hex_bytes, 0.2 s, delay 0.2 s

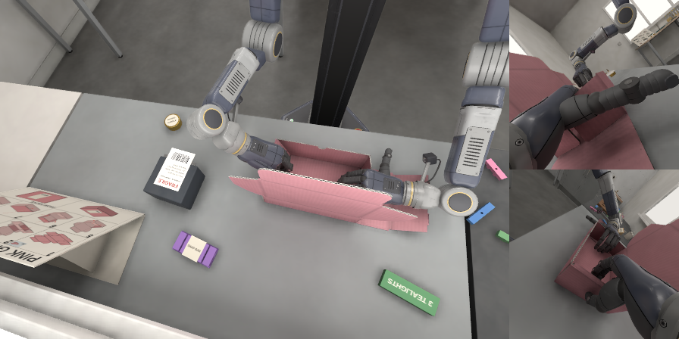R -18 633 266, 12 99 -8, 96 -13 -25, 26, tips 15 30 123, 24 70 125, 6 70 125, -10 42 56, -22 40 56. L 172 671 221, -65 74 15, 71 67 -22, 42, tips 122 -2 32, 21 -59 126, 4 -59 125, -12 -59 122, -26 -62 109. Base. Camera 682, -11 92 38, 99 11 0

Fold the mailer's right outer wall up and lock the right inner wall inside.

80080278C7BF807800EF08038217F38008008008008008008008008008077FF7F27FD7FE8048008008008FB800800800800800800800800800800800800800800800800800800
